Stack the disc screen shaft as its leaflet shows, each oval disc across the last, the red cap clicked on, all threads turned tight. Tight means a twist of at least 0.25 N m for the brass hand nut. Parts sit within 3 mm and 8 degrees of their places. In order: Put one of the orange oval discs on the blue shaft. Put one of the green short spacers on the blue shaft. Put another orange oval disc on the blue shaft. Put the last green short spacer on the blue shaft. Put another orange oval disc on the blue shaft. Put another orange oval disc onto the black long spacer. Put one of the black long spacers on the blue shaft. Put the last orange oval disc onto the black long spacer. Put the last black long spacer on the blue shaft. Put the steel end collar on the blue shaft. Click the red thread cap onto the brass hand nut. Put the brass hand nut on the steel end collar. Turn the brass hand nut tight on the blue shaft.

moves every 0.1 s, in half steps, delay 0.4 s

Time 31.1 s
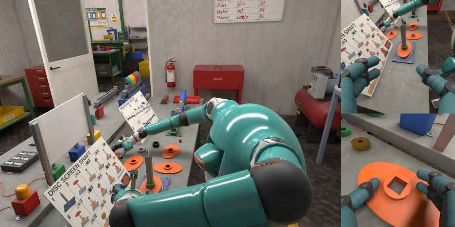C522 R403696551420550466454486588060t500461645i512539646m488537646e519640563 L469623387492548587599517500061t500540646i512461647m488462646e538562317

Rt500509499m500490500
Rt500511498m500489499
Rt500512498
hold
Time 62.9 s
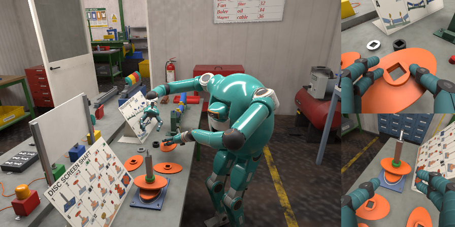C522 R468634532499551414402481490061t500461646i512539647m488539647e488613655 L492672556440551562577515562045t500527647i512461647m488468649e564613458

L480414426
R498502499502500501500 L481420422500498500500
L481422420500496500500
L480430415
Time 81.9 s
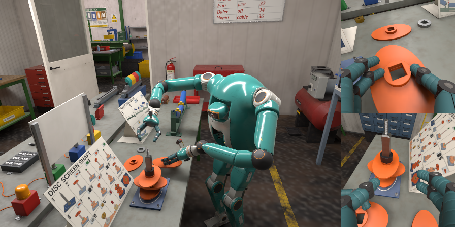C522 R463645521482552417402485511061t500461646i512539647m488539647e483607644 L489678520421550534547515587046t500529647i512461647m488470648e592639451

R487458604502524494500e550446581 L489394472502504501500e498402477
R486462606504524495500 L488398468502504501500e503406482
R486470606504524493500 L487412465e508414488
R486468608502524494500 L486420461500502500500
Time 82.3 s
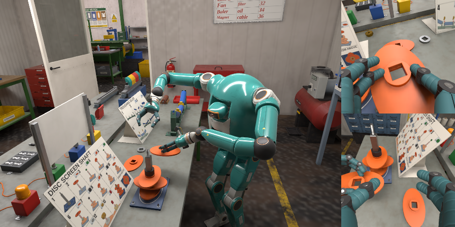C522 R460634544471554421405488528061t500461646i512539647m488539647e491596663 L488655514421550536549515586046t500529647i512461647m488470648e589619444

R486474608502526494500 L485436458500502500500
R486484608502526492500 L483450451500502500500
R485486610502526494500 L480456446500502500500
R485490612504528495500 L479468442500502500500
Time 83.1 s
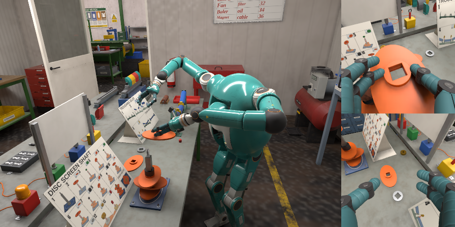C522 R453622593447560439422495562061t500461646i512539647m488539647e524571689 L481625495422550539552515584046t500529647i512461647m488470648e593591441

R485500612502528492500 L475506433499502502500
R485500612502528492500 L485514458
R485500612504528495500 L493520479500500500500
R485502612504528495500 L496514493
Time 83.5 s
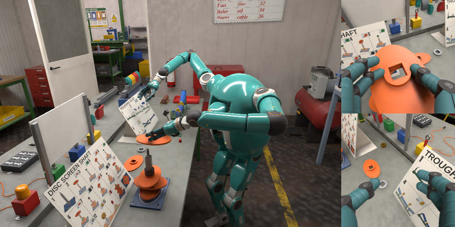C522 R449622618439563452437497578061t500461646i512539647m488539647e540564692 L475624478423550540553515584046t500529647i512461647m488470648e593596441

R484500614502530492500
R482500613502530492500
R483500612502528494500
R483500612502528494500
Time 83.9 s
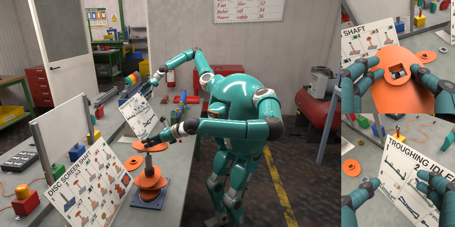C522 R446622643433567467455498589061t500461646i512539647m488539647e550560693 L473628472423549540553515583046t500529647i512461647m488470648e592600441

R483500612504528493500e501506502
R484500614504528493500
R483500612502528494500
R483500612502528494500
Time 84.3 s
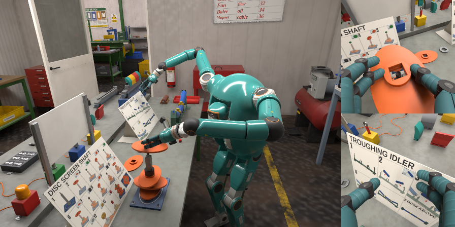C522 R442622669431570483475499597061t500461646i512539647m488539647e553560693 L472628472423549540553515583046t500529647i512461647m488470648e592600441

R483502612504526495500
R482502613504526495500
R482506613502526494500
R483518612502526494500
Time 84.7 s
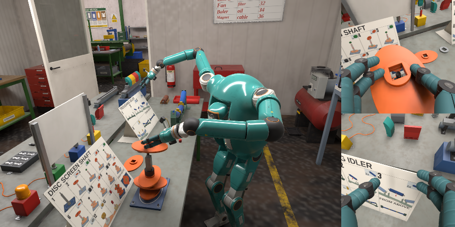C522 R439622691433574496493499600061t500461646i512539647m488539647e552561693 L472628472423549540553515583046t500529647i512461647m488470648e592600441

R485532606504526495500
R485552596504524495500
R485568581503522497500
R489586559503522497500
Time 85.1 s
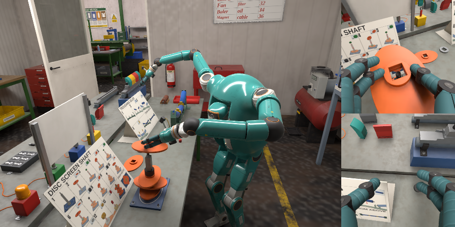C522 R435624719437577512515497599061t500461646i512539647m488539647e543565694 L472628472423549540553515583046t500529647i512461647m488470648e592600441

R493602540501522496500
R496612520501520496500
R498618506504520495500
R498616499504520495500
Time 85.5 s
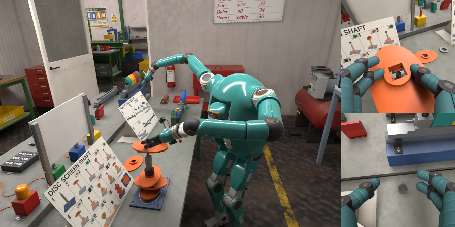C522 R433638737443579523531494595061t500461646i512539647m488539647e531572693 L472628472423549540553515584046t500529647i512461647m488470648e592600441

R499616498501518496500
R500604500501516498500
R500590500501512498500
R500570500501506498500
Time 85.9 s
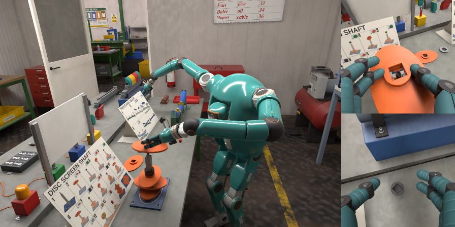C522 R432663740450580533545492589061t500461646i512539647m488539647e520581690 L472628472423549540553515584046t500529647i512461647m488470648e592600441

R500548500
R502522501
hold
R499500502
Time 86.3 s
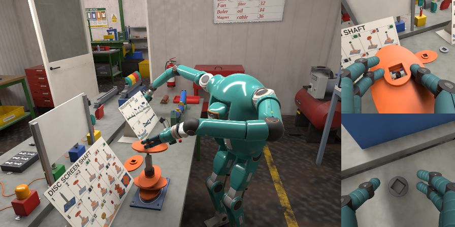C522 R432683740454581537552491585061t500461646i512539647m488539647e512593687 L472628472423549540553515583046t500529647i512461647m488470648e592600441

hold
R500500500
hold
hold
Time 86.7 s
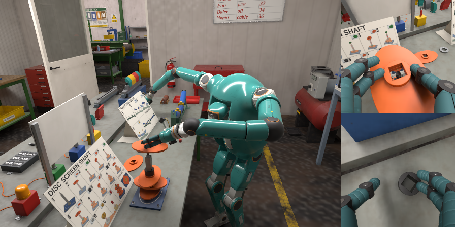C522 R432686740454581537552491585061t500461646i512539647m488539647e511595686 L472628472423549540553515583046t500529647i512461647m488470648e592600441

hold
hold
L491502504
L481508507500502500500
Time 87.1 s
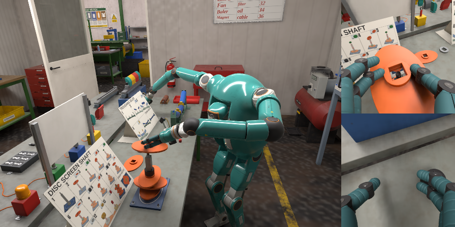C522 R432686740454581537552491585061t500461646i512539647m488539647e511595686 L472628472423549540553515584046t500529647i512461647m488470648e592600441

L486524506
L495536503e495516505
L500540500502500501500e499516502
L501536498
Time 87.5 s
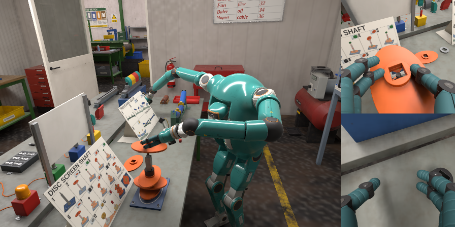C522 R432686740454581537552491585061t500461646i512539647m488539647e511595686 L471628473423549541553515583046t500529647i512461647m488470648e590601442

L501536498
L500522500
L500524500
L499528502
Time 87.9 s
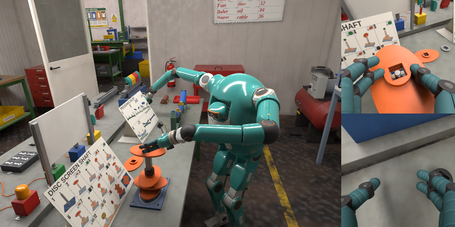C522 R432686740454581537552491585061t500461646i512539647m488539647e511595686 L470637473423549541554514583046t500529647i512461647m488470648e589606442

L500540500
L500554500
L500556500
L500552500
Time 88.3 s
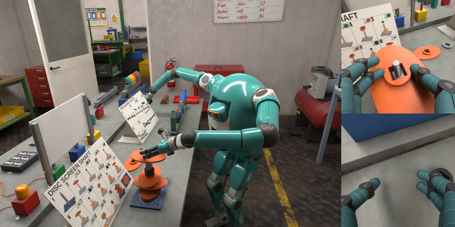C522 R432686740454581537552491585061t500461646i512539647m488539647e511595686 L470643473423549541554514583046t500529647i512461647m488470648e589609443

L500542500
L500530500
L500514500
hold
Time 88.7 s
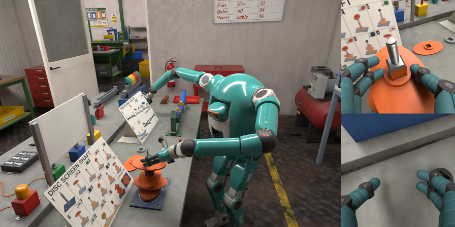C522 R432686740454581537552491585061t500461646i512539647m488539647e511595686 L470655473423549541554514583046t500529647i512461647m488470648e589616444

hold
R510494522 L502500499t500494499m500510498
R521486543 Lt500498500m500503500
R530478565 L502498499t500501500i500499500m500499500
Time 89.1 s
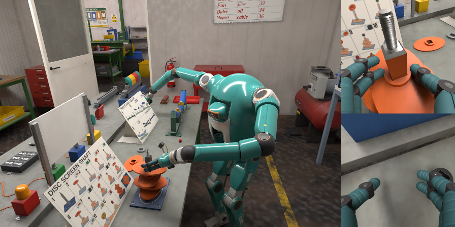C522 R432686740454581537552491585061t500461646i512539647m488539647e511595686 L470659473423549541554514583046t500529647i512461647m488470648e588619445

R533474574 L505498497t500502500i500497500m500498500
R530480565 L517492492t500503500i500496500m500497500
R522490548 L532486484t500504499i500495500m500496499e529482485
R516504532 L541482478t500511499i500493500m500492499
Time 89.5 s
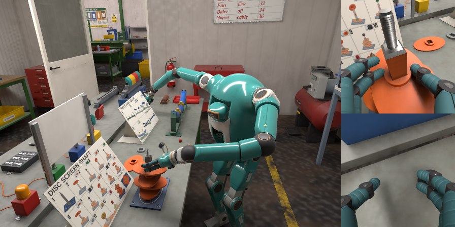C522 R436683748454581537552491585061t500461646i512539647m488539647e514596689 L470659473423549541554514583048t500530647i512461647m488469648e589619445

R510516522 L545478480t500508499i500496500m500494499
R506526514 L546470490i500499500
R502530507e504540501 L543460504500498500500t500501499i500504500m500499499
R501520502 L532446526500496500500i500506500
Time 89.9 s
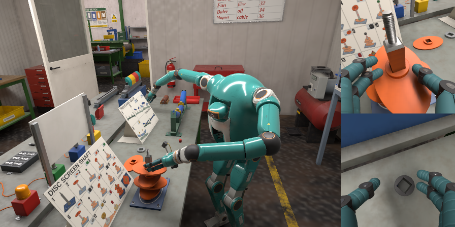C522 R441680760454581537552491585061t500461646i512539647m488539647e517601691 L476656470423549541554515583057t500535647i512456647m488465648e595616442

L524438546501494498500i500506500
L519432559501492498500
L517432565500490500500
L510440567500492500500
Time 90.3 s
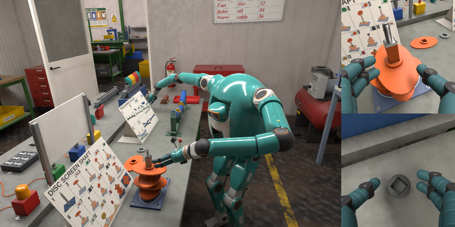C522 R442686762455581537552491585061t500461646i512539647m488539647e517608691 L485647471422549540552514584064t500540646i512457647m488461647e604608438

L500456565501492498500i500501500
L489478559501492498500
R498500499 L481492559500492500500
L471510558500492500500
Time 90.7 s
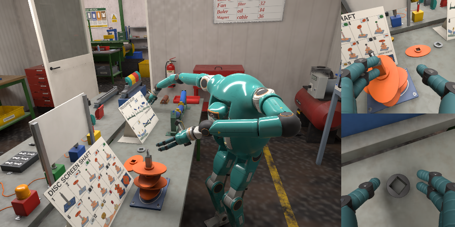C522 R442686762454581537552491585061t500461646i512539647m488539647e517608691 L488632485420549535547515587062t500540646i512461647m488461646e604592438

L462524562500490500500
L451540563500488500500e421556528
L443554563500488500500
L437564561500488500500
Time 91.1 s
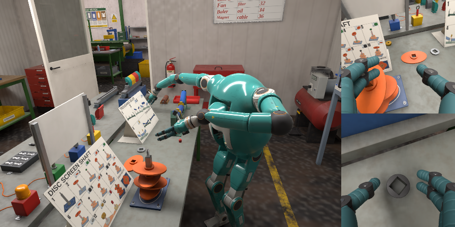C522 R442686762455581537552490585061t500461646i512539647m488539647e517609691 L485631498419550530542515590062t500540646i512461647m488461646e595596440

L436570557500486500500
L437576555500486500500e431574568
L437576555499486502500e436568573
L434576556499486502500e440564581
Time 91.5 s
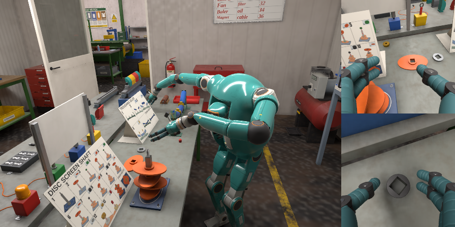C522 R442686762455581537552490585061t500461646i512539647m488539647e517608691 L472642512417550523534514593062t500540646i512461647m488461646e577610449

L434582556500488500500
L435576554498488499500
L437578553498490499500
L445576547500492500500e466538592
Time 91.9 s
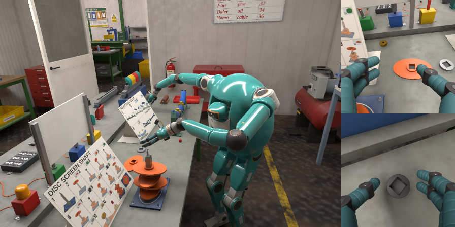C522 R442686762455581537552490585061t500461646i512539647m488539647e517609691 L458658524414550514524514596062t500540646i512461647m488461646e562625464

L457574534500492500500e478530579
L476562520e490526557
L491550508e501522534
L498528499e502512513
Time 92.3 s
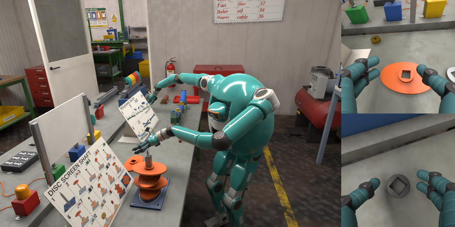C522 R442686762455581537552490585061t500461646i512539647m488539647e517608691 L444675535414550508517514598062t500540646i512461647m488461646e553636485

hold
hold
hold
R501518502 L490514497
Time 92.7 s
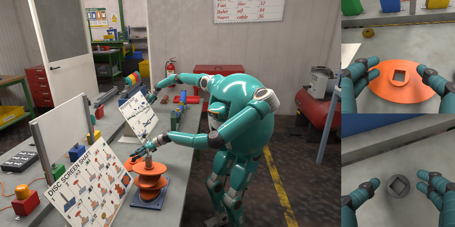C522 R442686762454581537552491585061t500461646i512539647m488539647e517609691 L441685538414550506515515598062t500540646i512461647m488461646e551640494

R503536505500502500500 L484530498
R501542502 L485536502
R499528502 L489532501
R502514501 L496528499499498502500
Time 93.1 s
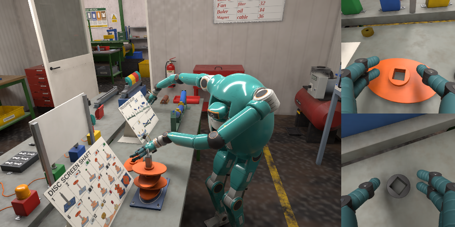C522 R442687762454581537552491585061t500461646i512539647m488539647e517610691 L440687537414550506515515598062t500540646i512461647m488461646e551640495

L500522500
L500512500500500500500
hold
R498502499
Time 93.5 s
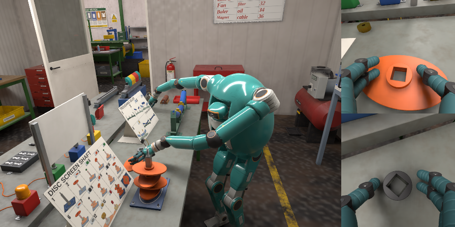C522 R443693762455581537553491584061t500461646i512539647m488539647e516619689 L437694538413550505514515598062t500540646i512461647m488461646e551643501

hold
hold
Rt500510500m500491500
Rm500488500
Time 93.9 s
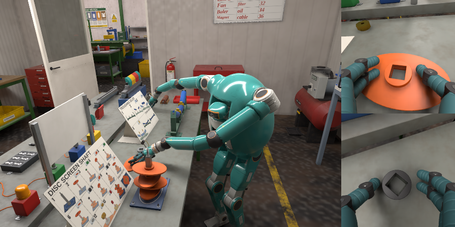C522 R443693762455581537553490584061t500461646i512539647m488539647e516619689 L437695538413549506515514598060t500539645i512461647m488461646e551643502

Rt500509500m500488500 Lt500502501
Rm500490500
Rt500504500m500489499
Rt500506499m500488498 Lt500503500
Rt500508499
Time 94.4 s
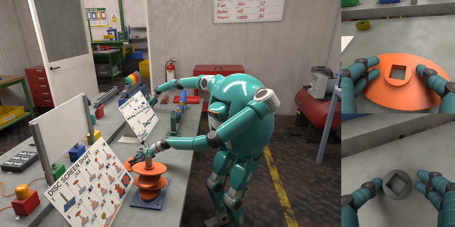C522 R443693762455581537553490584049t500468646i512539647m488531647e516619688 L437695538413549506515514598060t500539645i512461647m488461646e551644502

Rt500511498
Rt500513497
Rt500515496
hold
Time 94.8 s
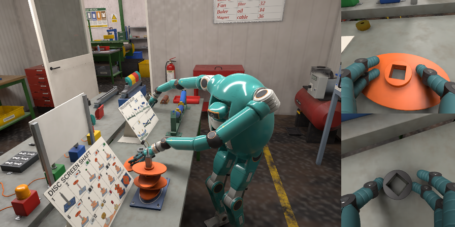C522 R443693762455581537553490584047t500469646i512539647m488528648e516619688 L437695538413549506515514598061t500539645i512461647m488461646e551644502

hold
Lt500498500m500511500
Lt500485500
Lm500511500
Lm500510500
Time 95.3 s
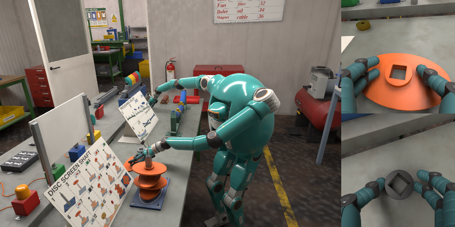C522 R443693762455581537553490584045t500472645i512539647m488531648e516619688 L437695538413549506514514598061t500539645i512461647m488461646e551644502

Lt500492499m500510500
Lt500491499
Lt500489499m500511499
Lt500488499
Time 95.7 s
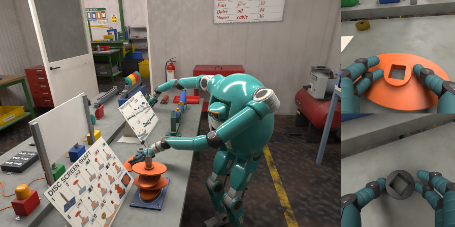C522 R443693762455581537553490584045t500473645i512539647m488531648e516619689 L437695538413549506515514598048t500530646i512461647m488469647e551644502

Lm500512499
Lt500490498
hold
hold
R498482499
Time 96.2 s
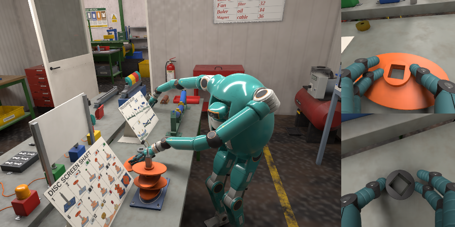C522 R443693762455581537553490584045t500473645i512539647m488531648e516619689 L437695538413549505515515598045t500527647i512461647m488468649e551644502

R498460499e517446521
R497440497e517428521
R491434487
R482426470
R474416453
R470410446500498500500
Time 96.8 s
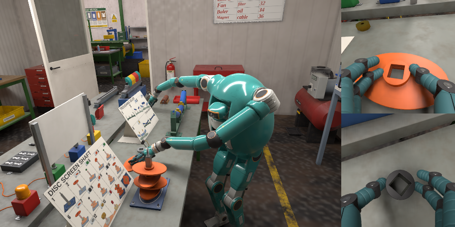C522 R443688762455581537553491584045t500473645i512539647m488532648e518609692 L437695538413549505515515598045t500527647i512461647m488468649e551644502

R469408441500496500500
R467406439500492500500
R466406438500486500500
R465406440498484499500
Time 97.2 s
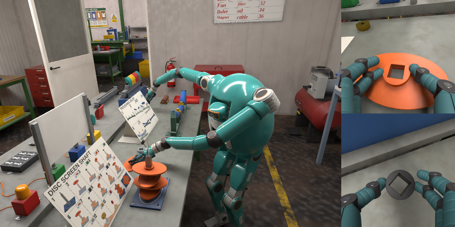C522 R438671755454581538553491584045t500473645i512539647m488532648e519589692 L437695538413549505515515598045t500527647i512461647m488468649e551644502

R465406440498484499500
R465406440500482500500
R465408440500482500500
R465406440500482500500
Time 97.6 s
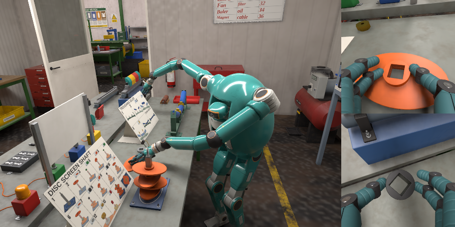C522 R431650741452580534546490588045t500473645i512539647m488532648e522576690 L437695538413549505515515598045t500527647i512461647m488468649e551644502

R466408443500482500500
R465408440500480500500
R465408440500480500500
R466412445500480500500
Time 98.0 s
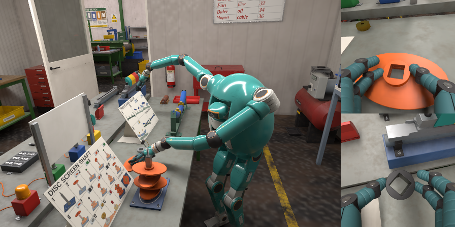C522 R424629728448581528535491593045t500473645i512539647m488532648e524571688 L437695538413549505515515598045t500527647i512461647m488468649e551644502

R469414448500482500500
R472424453500484500500
R473432457500486500500
R473436455500486500500
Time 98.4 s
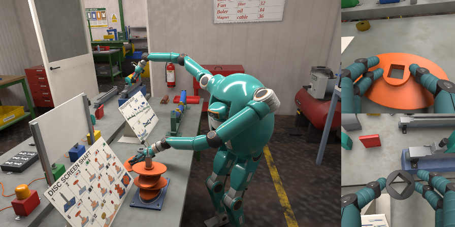C522 R416609715444581520521490597045t500473645i512539647m488532648e519575687 L437695538413549505515515598045t500527647i512461647m488468649e551644502

R476430445500484500500
R476428437502484501500
R482430424502482501500
R490436410499482502500
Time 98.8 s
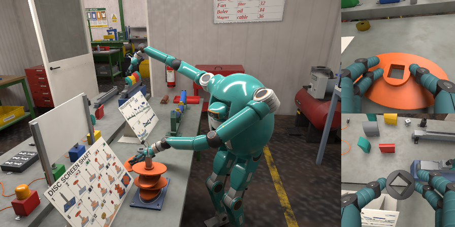C522 R410593704443581512509491599045t500473645i512539647m488532648e506579678 L437695538413549505515515598045t500527647i512461647m488468649e551644502

R501452401499482502500
R513472396500482500500e504514509
R524494393500482500500e509524527
R532510395500482500500e517526536
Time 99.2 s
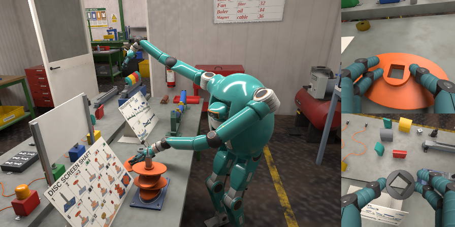C522 R406578689442581504495491600045t500473645i512539647m488532648e498572666 L437695538413549505515515598045t500527647i512461647m488468649e551644502

R538524394501482498500e521526535
R543532398499482498500e522520533
R545536399496484499500e519518528
R545538399498484499500
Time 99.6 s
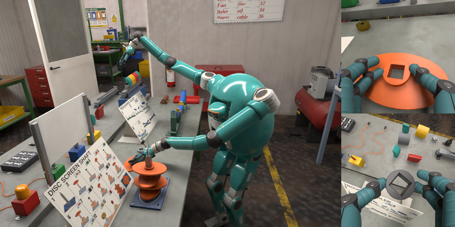C522 R410573665441581497482491598045t500473645i512539647m488532648e500576671 L437695538413549505515515598045t500527647i512461647m488468649e551644502

R547538399499486498500
R545538399499486498500
R543538400498486499500
R545538400498488499500
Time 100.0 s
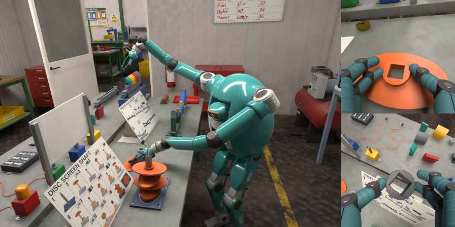C522 R419580643442581490470491595045t500473645i512539647m488532648e504580677 L437695538413549505515515598045t500527647i512461647m488468649e551644501

R545536400499490498500
R543536398499490498500
R543536398498490499500
R542536402498492499500e466516457
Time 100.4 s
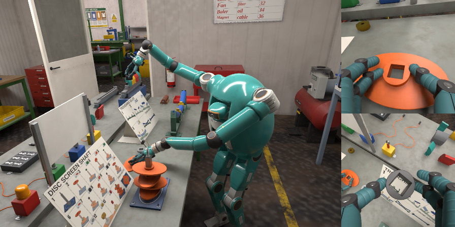C522 R429588621443581484461491592045t500473645i512539647m488532648e502583676 L437695538413549505515515598045t500527647i512461647m488468649e551644501

R545538400499494498500e463516448
R545536400501494498500
R543538398500494500500
R539532399498496499500
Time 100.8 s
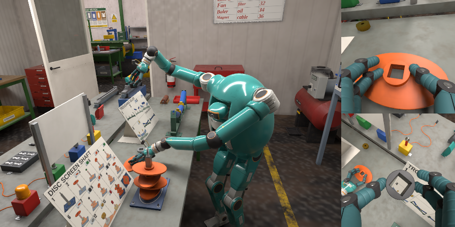C522 R439596598445581479454492589045t500473645i512539647m488532648e495587668 L437695538413549505515515598045t500527647i512461647m488468649e551644502

R537534398498496499500
R536532396500496500500
R534530393
R530528394500498500500
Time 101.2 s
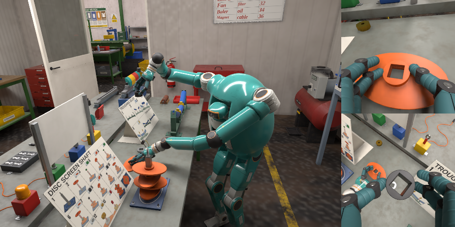C522 R449603576446581477451492587045t500473645i512539647m488532648e486592652 L437695538413549505515515598045t500527647i512461647m488468649e551644502

R526528393498498499500e490506402
R525526391e497502399
R522524388e504502397
R518522387500498500500
